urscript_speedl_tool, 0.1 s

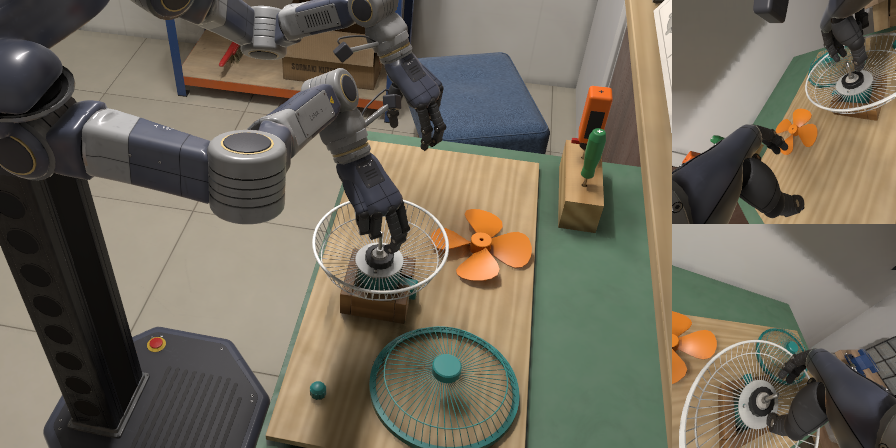R 70 882 903, 0 100 -1, 59 -1 -81, 50, tips 15 14 124, 24 79 125, 6 80 125, -10 40 66, -22 39 60. L 136 864 1147, 2 100 3, -69 -1 72, 68, tips 15 -6 125, 24 -88 126, 6 -90 126, -10 -40 66, -21 -39 60. Base. Camera 1052, 0 69 72, 100 0 0

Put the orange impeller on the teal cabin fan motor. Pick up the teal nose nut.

speedl(in_tool([-0.141, 0.065, -0.031, -0.01, 0.01, -0.58]), a=5) # right
rq_move(143) # right
set_thumb([0.001, 0.017, 0.000]) # right
set_index([0.000, -0.012, 0.001]) # right
set_middle([0.000, -0.027, 0.000]) # right
set_ring([0.000, 0.000, 0.000]) # right
set_little([0.000, 0.000, 0.000]) # right
speedl(in_tool([0.010, -0.191, 0.108, -0.02, -0.18, -0.14]), a=5) # left
rq_move(114) # left
set_thumb([0.000, 0.014, 0.004]) # left
set_index([0.000, -0.030, 0.004]) # left
set_middle([0.000, -0.018, 0.000]) # left
set_ring([0.000, 0.000, 0.000]) # left
set_little([0.000, 0.000, 0.000]) # left
set_base([0.000, 0.000, 0.00])
